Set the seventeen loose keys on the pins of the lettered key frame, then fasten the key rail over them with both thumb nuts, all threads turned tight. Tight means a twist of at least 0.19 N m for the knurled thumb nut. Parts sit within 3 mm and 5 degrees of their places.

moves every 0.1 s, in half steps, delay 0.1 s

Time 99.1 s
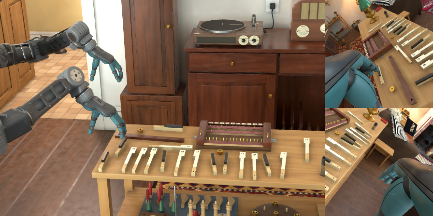C523 R443700670500600501599500484096t515488623i521606624m504606625r487607622e367669598 L432692781500600500401500516096t515512623i521394624m504394625r487393622e346678843

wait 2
Li501500500r500511501
Li502500500m501500500r500542494
Lm502500500r502564467
Li502500500r503553447
hold
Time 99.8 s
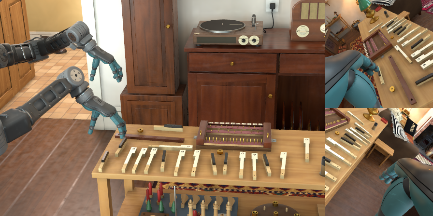C523 R443700670500600501599500484096t515488623i521606624m504606625r487607622e367669598 L432692781500600500401500516096t515512623i523395624m505394625r488435615e346678843

Lr501503475
Lr500500492
Lr500499496
R500496500 L500496500r500500498
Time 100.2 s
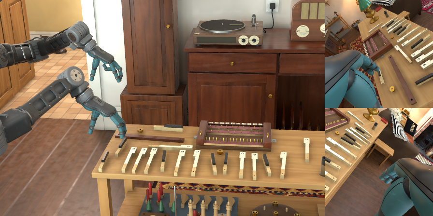C523 R443700670500600501599500484096t515488623i521606624m504606625r487607622e367669598 L432692781500600500401500516096t515512623i524395624m506394625r490460568e346678843

R500488500e500488500 L500488500e500488500
R500476500e500474500 L500476500e500476500
R500464500e500464500 L500464500e500464500
R500454500e500458500 L500454500e502456501
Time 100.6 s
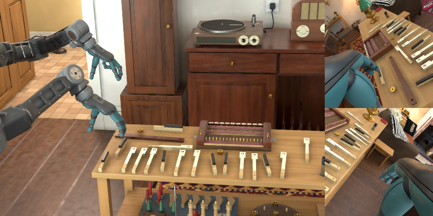C523 R443698670500600501599500484096t515488623i521606624m504606625r487607622e367666598 L432689781500600500401500516096t515512623i524395624m506394625r490460566e346676843

R500450500e502456501 L500450500e502454501
R502454501e502458501 L502454501e502456501
R500462500e500462500 L500462500e500462500
R500462500e500462500 L500462500e500462500
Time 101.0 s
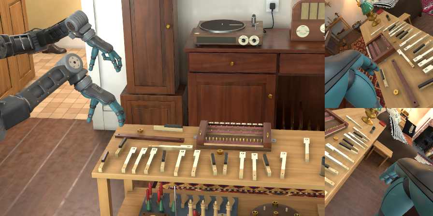C523 R443688670500600501599500484096t515488623i521606624m504606625r487607622e367658598 L432679781500600500401500516096t515512623i524395624m506394625r490460566e347666843

R500462500e500462500 L500462500e500462500
R500462500e500462500 L500462500e500462500
R500462500e500462500 L500464500e500464500
R500462500e500462500 L500462500e500464500
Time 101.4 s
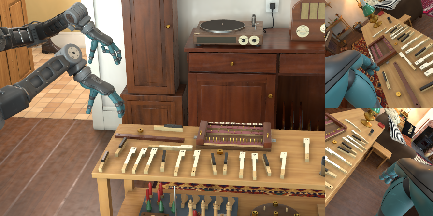C523 R443680670500600501599500484096t515488623i521606624m504606625r487607622e367650599 L432671781500600500401500516096t515512623i524395624m506394625r490460566e347658843

R500464500e500462500 L500462500e500462500
R500464500e500464500 L500462500e500462500
R500464500e500464500 L500464500e500464500
R500464500e500464500 L500466500e500464500
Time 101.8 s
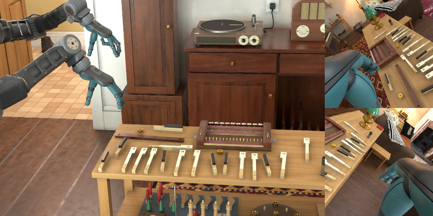C523 R443672670500600501599500484096t515488623i521606624m504606625r487607622e367642598 L432663781500600500401500516096t515512623i524395624m506394625r490460566e347651843

R500466500e500466500 L500466500e500466500
R500468500e500468500 L500468500e500468500
R500468500e500468500 L500466500e500468500
R500466500e500466500 L500468500e500466500
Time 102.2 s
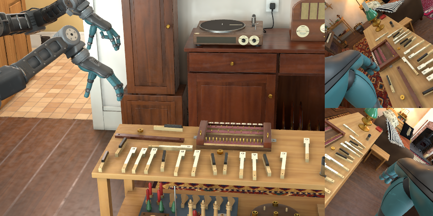C523 R443665670500600501599500484096t515488623i521606624m504606625r487607622e367635598 L432656781500600500401500516096t515512623i524395624m506394625r490460566e347644843

R500466500e500466500 L500468500e500466500
R500468500e500468500 L500468500e500468500
R500470500e498470499 L500470500e500470500
R500478500e498472499 L500476500e498474499
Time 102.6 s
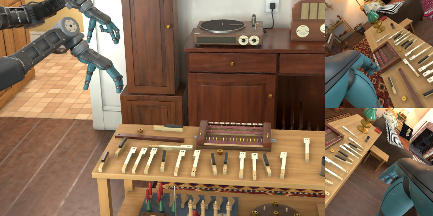C523 R443658670500600501599500484096t515488623i521606624m504606625r487607622e367628598 L432650781500600500401500516096t515512623i524395624m506394625r490460566e347637843

R500488500e498480499 Le496482499
hold
hold
hold
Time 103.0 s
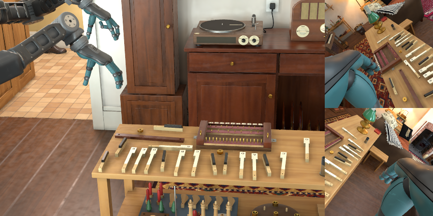C523 R443655670500600501599500484096t515488623i521606624m504606625r487607622e367624598 L432647781500600500401500516096t515512623i524395624m506394625r490460566e346633843

hold
L500498500
B504500500
B513500500
B525500500
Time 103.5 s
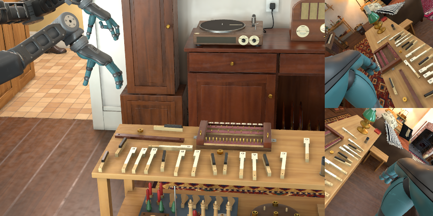C523 R443655670500600501599500484096t515488623i521606624m504606625r487607622e367624598 L432647781500600500401500516096t515512623i524395624m506394625r490460566e347633843

B537500499
B547500499
B555501499
B561501500
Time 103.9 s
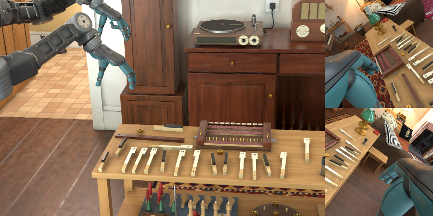C523 R456655667500600501599500484096t515488623i521606624m504606625r487607622e381624596 L445647778500600500401500516096t515512623i524395624m506394625r490460566e360633840

B566500500
B569500499
B569501499
B568501499
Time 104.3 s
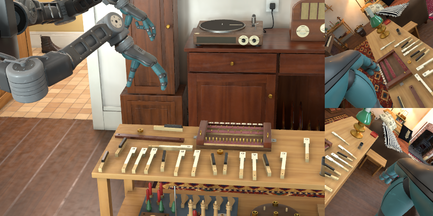C523 R483655662500600501599500483096t515488623i521606624m504606625r487607622e407624591 L472647773500600500401500517096t515512623i524395624m506394625r490460566e387633836

B565500499
B560500499
B552501500
B544501500
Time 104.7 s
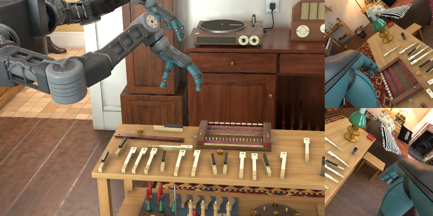C523 R510655657500600501599500483096t515488623i521606624m504606625r487607622e433624587 L500646768500600500401500517096t515512623i524395624m506394625r490460566e414633831

B534500500
B523500499
B511500500
hold
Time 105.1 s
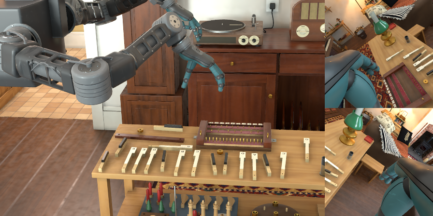C523 R525655655500600501599500483096t515488623i521606624m504606625r487607622e448624584 L515646766500600500401500517096t515512623i524395624m506394625r490460566e429633829

hold
hold
hold
hold
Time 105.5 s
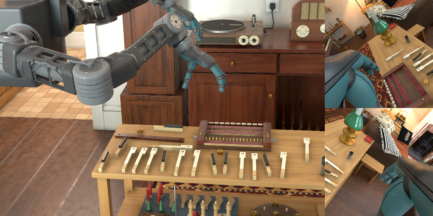C523 R525655655500600501599500483096t515488623i521606624m504606625r487607622e449624584 L515647766500600500401500517096t515512623i524395624m506394625r490460566e430633829

hold
L495516495500504500500t500492501i500511501m500508500
L489534489500508500500t500488501i500515501m500512500
L480562480500514500500t500488501i500514500m500512500
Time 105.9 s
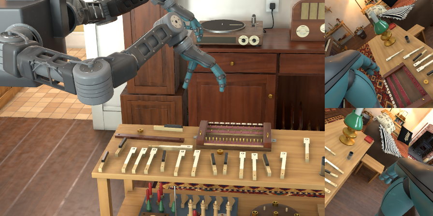C523 R525655655500600501599500483096t515488623i521606624m504606625r487607622e449624584 L515648766500600500402500518096t515511623i524397625m506395625r490460566e429634829

L476584475500520500500t500488500i500511500m500512500
L472600472500534500500t500487500i500512500m500512500
L470602471500548500500t500487500i500513500m500512500
L472602472500564500500t500488500i500512500m500512500
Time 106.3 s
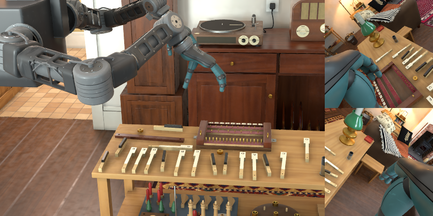C523 R525655655500600501599500483096t515488623i521606624m504606625r487607622e449624584 L510664761500600500406500533066t515495624i524415625m506412625r490460566e423645827

L472602472500574500500t500489500i500512500m500512500
L472602472500578500500t500490500i500512500m500512500
L472602474500578500500t500491500i500505500m500512500
L472602474498580499500t500491500i500505500m500505500e515526483
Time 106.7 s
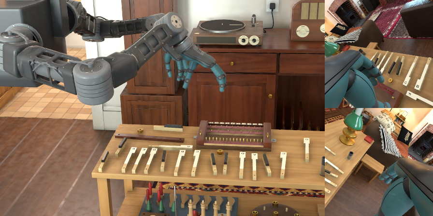C523 R525655655500600501599500483096t515488623i521606624m504606625r487607622e449624584 L504685755500600500433500574037t515481624i524431626m506426625r490460566e417651825

L472602472498580499500t500497500m500505500e524540473
L473602470500580500500t500496500e532546465
L472602472500576500500t500497499i500502499m500503499
L472602472500558500500t501487497i499507498m500506498r500500498
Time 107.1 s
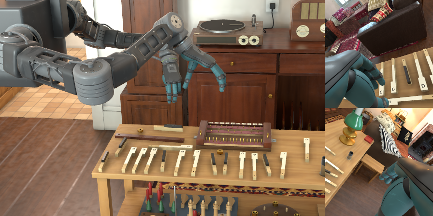C523 R525655655500600501599500483096t515488623i521606624m504606625r487607622e449624584 L498707750500600500483500599024t515474624i524435626m506434625r490460566e422658821

L472602472501534498500t500496499i500502499m500502499r500500499
L472598472501518498500t501491498i499504499m500505499r500500498
L475590477500510500500t499505501i500496501m500497501r500500501
L485570486500506500500
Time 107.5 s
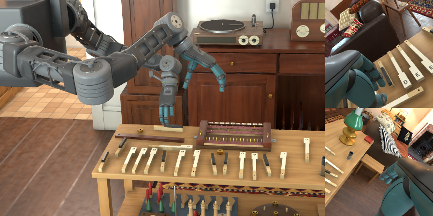C523 R525655655500600501599500483096t515488623i521606624m504606625r487607622e449624584 L492728744500600500513500599012t516466623i523439624m506438624r490460565e424667813

L493548494t499506502
L498524499t500503501
hold
hold
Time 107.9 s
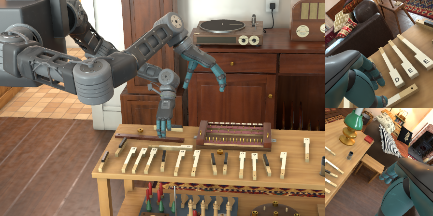C523 R525655655500600501599500483096t515488623i521606624m504606625r487607622e449624584 L490739742500600500516500599020t515470624i523436625m506435625r490460566e423671810

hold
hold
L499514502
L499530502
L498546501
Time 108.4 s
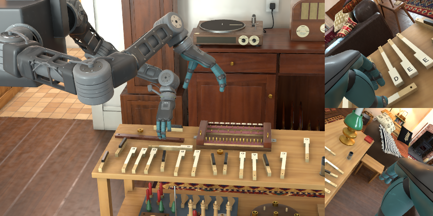C523 R525655655500600501599500483096t515488623i521606624m504606625r487607622e449624584 L490741742500600500516500599020t515471624i523436625m506435625r490460566e423672809

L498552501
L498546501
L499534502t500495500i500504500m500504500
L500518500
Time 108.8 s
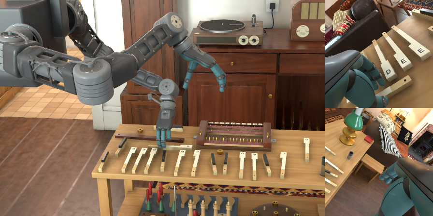C523 R525655655500600501599500483096t515488623i521606624m504606625r487607622e449624584 L490750742500600500516500599020t515471624i523436625m506435625r490460566e423675806

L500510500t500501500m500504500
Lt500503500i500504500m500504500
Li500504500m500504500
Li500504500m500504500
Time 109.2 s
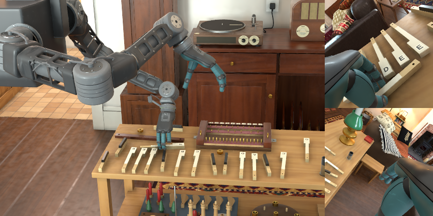C523 R525655655500600501599500483096t515488623i521606624m504606625r487607622e449624584 L490752742500600500516500599014t515470624i523441625m506441625r490460566e423676805

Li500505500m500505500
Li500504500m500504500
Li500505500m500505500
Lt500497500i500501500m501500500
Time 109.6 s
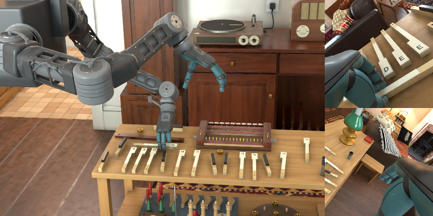C523 R525655655500600501599500483096t515488623i521606624m504606625r487607622e449624584 L490752742500600500516500599011t515472624i524446625m506445625r490460566e423676805

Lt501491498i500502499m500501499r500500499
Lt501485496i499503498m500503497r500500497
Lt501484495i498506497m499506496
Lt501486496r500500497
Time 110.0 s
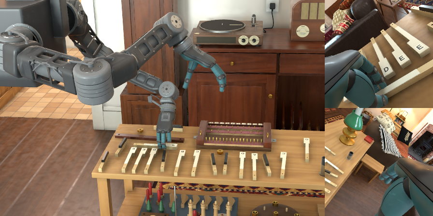C523 R525655655500600501599500483096t515488623i521606624m504606625r487607622e449624584 L490752742500600500516500599008t515469624i524446625m506445625r490460564e423676805

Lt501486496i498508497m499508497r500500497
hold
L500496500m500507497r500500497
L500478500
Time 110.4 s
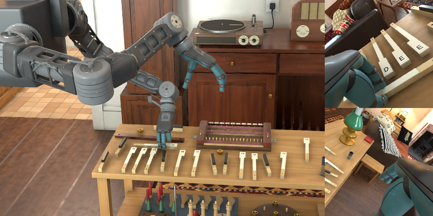C523 R525655655500600501599500483096t515488623i521606624m504606625r487607622e449624584 L490752742500600500516500599007t515469624i523446625m505446625r490460561e423676805

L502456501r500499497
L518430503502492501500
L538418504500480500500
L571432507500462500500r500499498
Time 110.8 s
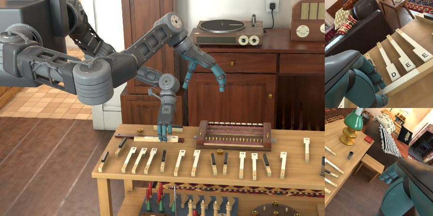C523 R525655655500600501599500483096t515488623i521606624m504606625r487607622e449624584 L492742743500600501512499599007t515469624i523446625m506446625r490459558e423673808

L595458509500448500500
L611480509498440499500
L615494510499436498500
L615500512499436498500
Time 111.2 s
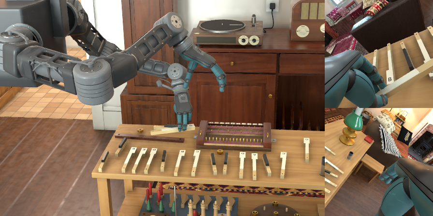C523 R525655655500600501599500483096t515488623i521606624m504606625r487607622e449624584 L512734744500600500475500597007t515469624i523446625m506446625r490458556e428673806

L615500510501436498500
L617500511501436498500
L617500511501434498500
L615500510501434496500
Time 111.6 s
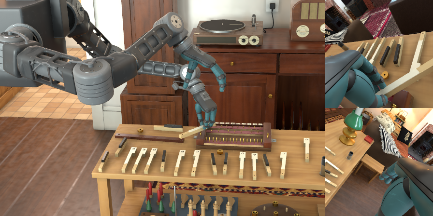C523 R525655655500600501599500483096t515488623i521606624m504606625r487607622e449624584 L536734747500600499434501575007t515469624i523446625m506446625r490458556e436676797

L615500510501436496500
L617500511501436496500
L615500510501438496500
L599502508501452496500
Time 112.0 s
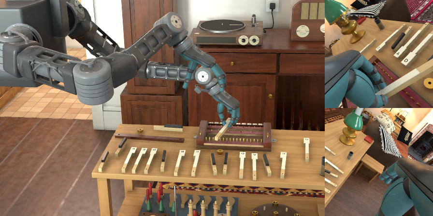C523 R525655655500600501599500483096t515488623i521606624m504606625r487607622e449624584 L559734749501600499408501538007t515469624i523446625m506446625r490458556e449677784

L579508507502468499500
L546522506502484499500
L520530501
L502524501
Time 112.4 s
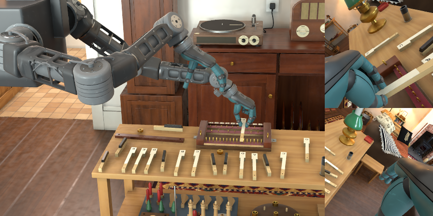C523 R526655655500600501599500483096t515488623i521606624m504606625r487607622e449624584 L573736750502600500402502519007t515469624i523446625m506446625r490458556e461671771

hold
hold
L502502509
L502504517501498498500
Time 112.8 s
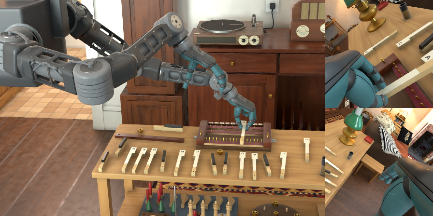C523 R525655655500600501599500483096t515488623i521606624m504606625r487607622e449624584 L573738750502600500402502519007t515469624i523446625m506446625r490458556e462671770

L504504524499498498500
L504504524499498498500
L504504524499498498500
L503504521
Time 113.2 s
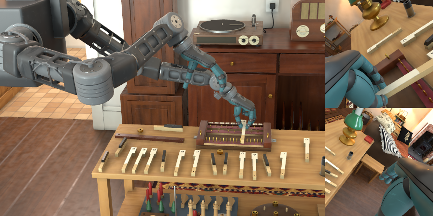C523 R525655655500600501599500483096t515488623i521606624m504606625r487607622e449624584 L574739755504600500402504518007t515469624i523446625m506446625r490458556e462670771

L503504521499500498500t501485496i499506498r500499500
L503502521499500496500
L504502522499498496500
L503504521
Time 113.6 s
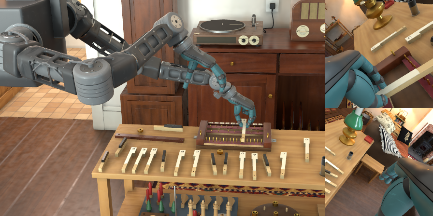C523 R525655655500600501599500483096t515488623i521606624m504606625r487607622e449624584 L575740759506600499402506517007t515469624i523446625m506446625r490457556e462670772

L503504521499498498500
L504504522499498498500
L502504523499498498500
L503502519
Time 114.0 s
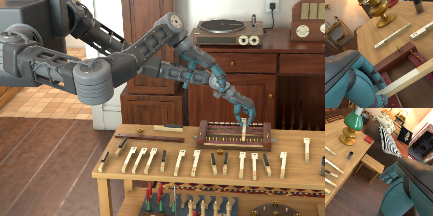C523 R525655655500600501599500483096t515488623i521606624m504606625r487607622e449624584 L576741764508600498402508516007t515469624i523446625m506446625r490457556e462669773

L501502513
hold
hold
L501498502
L503498505501498498500
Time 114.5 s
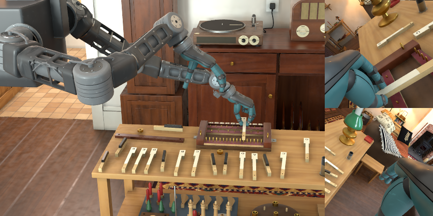C523 R525655655500600501599500483096t515488623i521606624m504606625r487607622e449624584 L576741766508600498402508515007t515469624i523446625m506446625r490457556e462669774

hold
L501498504
hold
hold
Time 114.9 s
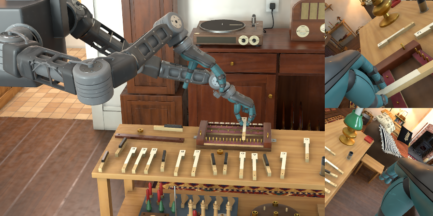C523 R525655655500600501599500483096t515488623i521606624m504606625r487607622e449624584 L576741766509600498401509515007t515469624i523446625m506446625r490457556e462669774

L501498504499498502500
L500500506498498501500
L501502504
L499506504
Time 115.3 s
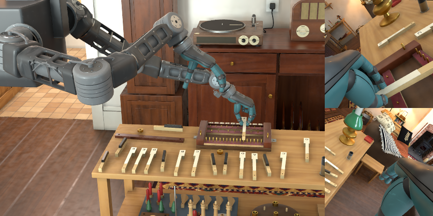C523 R525655655500600501599500483096t515488623i521606624m504606625r487607622e449624584 L576741766508600497401509514007t515469624i523446625m506446625r490457556e463669774

L499508504
L501510504
L501508502
hold
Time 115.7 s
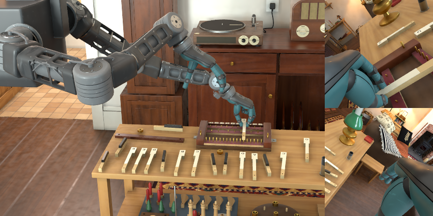C523 R525655655500600501599500483096t515488623i521606624m504606625r487607622e449624584 L576743766508600497401509514007t515469624i523446625m506446625r490457556e463669773

hold
hold
L499488502
L499480502
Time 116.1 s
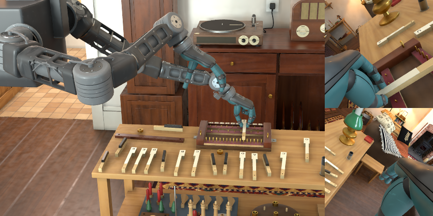C523 R525655655500600501599500483096t515488623i521606624m504606625r487607622e449624584 L576743766508600497401509514007t515469624i523446625m506446625r490457556e463668773

L500482500504498499500
L500492500509496498500
L502496501
hold
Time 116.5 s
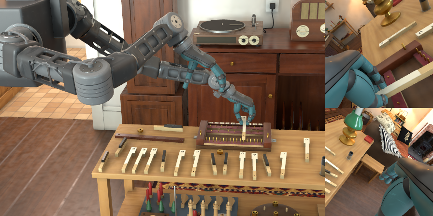C523 R525655655500600501599500483096t515488623i521606624m504606625r487607622e449624584 L576740766509600501401509512008t515469624i523446625m506446625r490457556e461670774

L501498502
hold
hold
L501500504498500501500
L501502504493500502500
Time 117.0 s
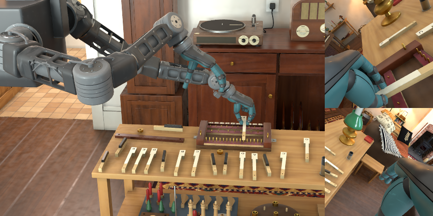C523 R525655655500600501599500483096t515488623i521606624m504606625r487607622e449624584 L576740766509600501401509512008t515469624i523446625m506446625r490457556e461670774

L503502505
L503502505494500500500
hold
hold
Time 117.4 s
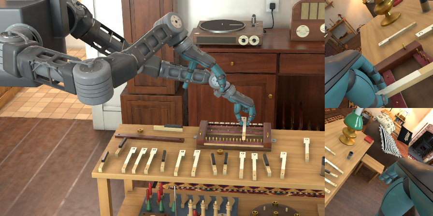C523 R525655655500600501599500483096t515488623i521606624m504606625r487607622e449624584 L576741766508600496401508512008t515469624i523446625m506446625r490457556e462669774

hold
L501498502498500499500
L501500504496498499500
L501504504496498499500
L501506502
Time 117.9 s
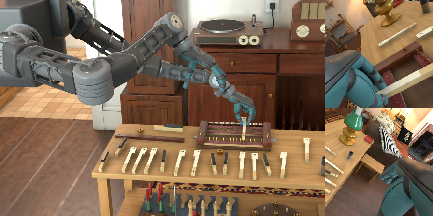C523 R525655655500600501599500483096t515488623i521606624m504606625r487607622e449624584 L576741766508599494401509511008t515469624i523446625m506446625r490457556e462669774

L502508501
L502510501
hold
hold
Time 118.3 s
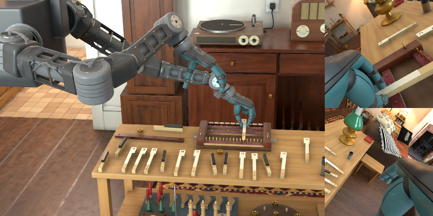C523 R525655655500600501599500483096t515488623i521606624m504606625r487607622e449624584 L576743766509599494401509511007t515469624i523446625m506446625r490457556e463669773

hold
L500490500
L500482500
L500484500504500499500
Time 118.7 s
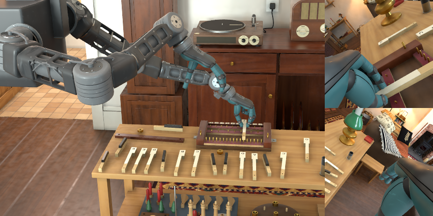C523 R525655655500600501599500483096t515488623i521606624m504606625r487607622e449624584 L576742766509599494401509511007t515469624i523446625m506446625r490457556e463669773

L500492500508498500500
hold
L502498501
hold
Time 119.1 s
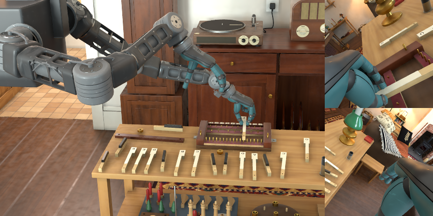C523 R525655655500600501599500483096t515488623i521606624m504606625r487607622e449624584 L576740766509600497401509511008t515469624i523446625m506446625r490457556e462670774

hold
L501500502496500501500
L501500504492500500500
L501500504494500500500i499506498m499506498
